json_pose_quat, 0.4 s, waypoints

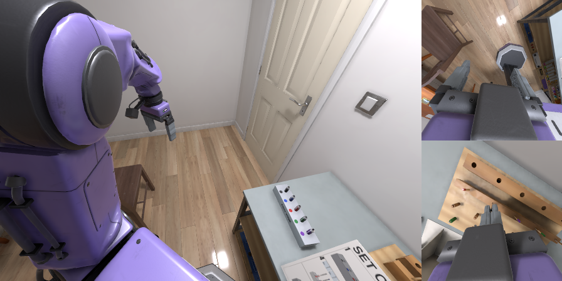R 447 -619 153, 31 -4 -95, -12 -99 0, 4. L 382 411 422, 0 0 -100, 0 -100 0, 94. Base. Camera 122 42 759, 63 37 -68, 51 -86 0
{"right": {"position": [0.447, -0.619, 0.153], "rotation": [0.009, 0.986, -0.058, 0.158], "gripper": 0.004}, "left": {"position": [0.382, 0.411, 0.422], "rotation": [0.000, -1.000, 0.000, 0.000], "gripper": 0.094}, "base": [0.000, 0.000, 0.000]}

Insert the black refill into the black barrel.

{"right": {"position": [0.463, -0.576, 0.221], "rotation": [0.009, 0.986, -0.058, 0.157], "gripper": 0.000}}
